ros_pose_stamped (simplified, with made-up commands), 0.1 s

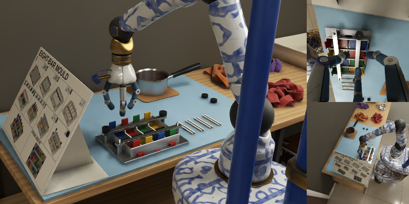R 442 158 129, 0 -1 -100, 90 -44 1, 48, tips 0 -32 146, 28 16 147, -27 17 147. Base. Camera -595 789 701, 74 -53 -41, -57 -82 4
pose: {position: {x: 0.4417, y: 0.1583, z: 0.1291}, orientation: {x: 0.849, y: 0.528, z: 0.000, w: 0.004}}
gripper: {position: 0.0480}
thumb: {thumb_x: 0.0000, thumb_y: -0.0317, thumb_z: 0.1462}
index: {index_x: 0.0280, index_y: 0.0163, index_z: 0.1467}
middle: {middle_x: -0.0274, middle_y: 0.0166, middle_z: 0.1467}
base: {forward: 0.0000, left: 0.0000, turn_left: 0.000}

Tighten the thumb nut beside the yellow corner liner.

pose: {position: {x: 0.4419, y: 0.1375, z: 0.1319}, orientation: {x: 0.721, y: 0.693, z: 0.001, w: 0.004}}
gripper: {position: 0.0484}
thumb: {thumb_x: 0.0000, thumb_y: -0.0317, thumb_z: 0.1461}
index: {index_x: 0.0286, index_y: 0.0164, index_z: 0.1466}
middle: {middle_x: -0.0275, middle_y: 0.0166, middle_z: 0.1466}
base: {forward: 0.0000, left: -0.0001, turn_left: 0.000}
